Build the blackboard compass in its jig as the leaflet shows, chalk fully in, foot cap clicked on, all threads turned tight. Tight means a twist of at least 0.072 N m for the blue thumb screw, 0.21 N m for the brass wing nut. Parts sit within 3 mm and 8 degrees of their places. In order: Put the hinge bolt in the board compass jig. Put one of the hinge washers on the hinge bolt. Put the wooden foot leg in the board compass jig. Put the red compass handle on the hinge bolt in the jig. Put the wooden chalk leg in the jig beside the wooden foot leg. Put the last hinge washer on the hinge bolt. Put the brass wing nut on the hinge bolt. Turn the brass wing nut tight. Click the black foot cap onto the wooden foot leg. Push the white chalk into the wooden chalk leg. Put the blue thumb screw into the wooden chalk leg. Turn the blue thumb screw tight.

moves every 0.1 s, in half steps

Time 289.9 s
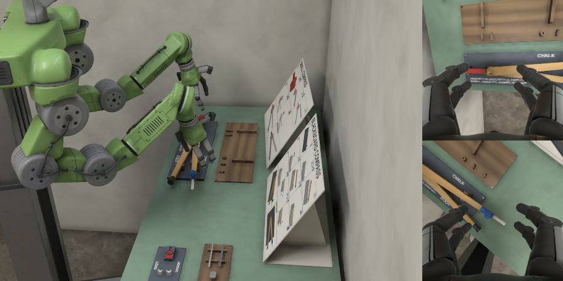C531 R481720606517594531555517418081t518452647i518548647m482548646r482452646e409695552 L480715696525596511483516403080t519548646i518452647m482453647r482549646e403688655

R499472478520480477500
R499474478519482477500 L499498497
R500478483515486482500
R499488491508492490500
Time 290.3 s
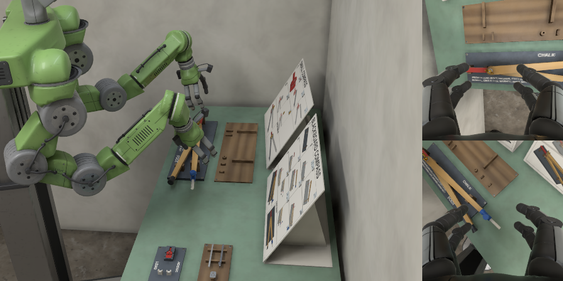C531 R481715603526586545568517428081t518452647i518548647m482548646r482452646e403699548 L480714696524596512483516403080t519548646i518452647m482452647r482548647e404688655

R499498497
hold
hold
hold
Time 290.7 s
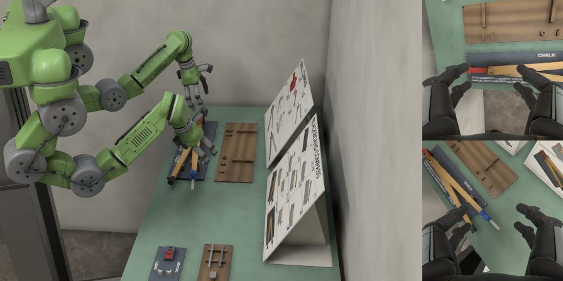C531 R481714602526585546569517429081t518452647i518548647m482548646r482452646e403699547 L480714696524596512483516403080t519548646i518452647m482452647r482548647e404688655

hold
hold
hold
L498500499
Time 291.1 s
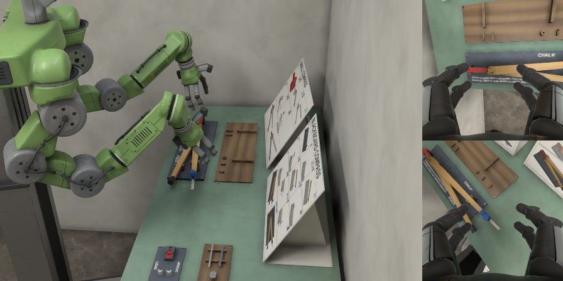C531 R481714602526585546569517429081t518452647i518548647m482548646r482452646e403699548 L480714696524596512483516403080t519548646i518452647m482452647r482548647e404688655

hold
hold
hold
hold
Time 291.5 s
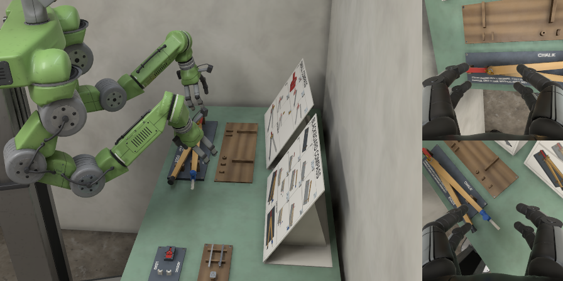C531 R481714602526585546569517429081t518452647i518548647m482548646r482452646e403699548 L480714696524596512483516403080t519548646i518452647m482452647r482548647e404688655

done
